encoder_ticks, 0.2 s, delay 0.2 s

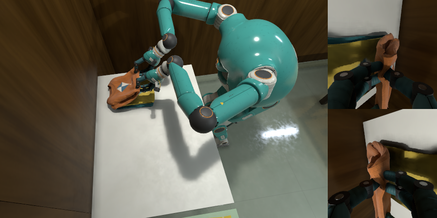R joints 120 54 -76 117 -131 82 92, 599 -37 908, 74 10 -67, -67 0 -74, 3, tips 0 -11 144, 12 9 144, -12 9 145. L joints 121 60 -79 120 -131 79 91, 598 66 908, 74 -9 -67, 67 -1 74, 0, tips 0 9 145, 12 -7 145, -12 -7 147. Torso joints 335. Base. Camera 540 668 1660, -5 -52 -85, -99 14 -2
3408,2668,1180,3383,555,2982,3092,3,0,-11,144,12,9,144,-12,9,145,3422,2732,1149,3418,563,2944,3085,0,0,9,145,12,-7,145,-12,-7,147,335,0,0,2048

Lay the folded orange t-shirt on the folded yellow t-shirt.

3400,2666,1173,3401,532,2991,3107,0,0,9,133,12,-5,138,-12,-4,138,3411,2733,1144,3437,539,2952,3103,0,0,-15,131,12,10,137,-12,12,137,335,0,0,2048
